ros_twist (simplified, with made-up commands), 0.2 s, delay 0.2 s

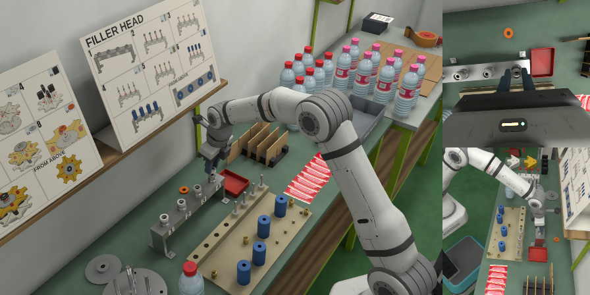R 342 -577 153, 13 -16 -98, -79 -61 0, 23. Base. Camera 590 449 1084, -21 -75 -63, -96 27 -1

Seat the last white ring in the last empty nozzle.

twist: {linear: {x: 0.002, y: 0.000, z: -0.030}, angular: {x: 0.00, y: 0.00, z: 0.00}}
gripper: {position: 0.000}
cmd_vel: {linear: {x: 0.000, y: 0.000}, angular: {z: 0.00}}
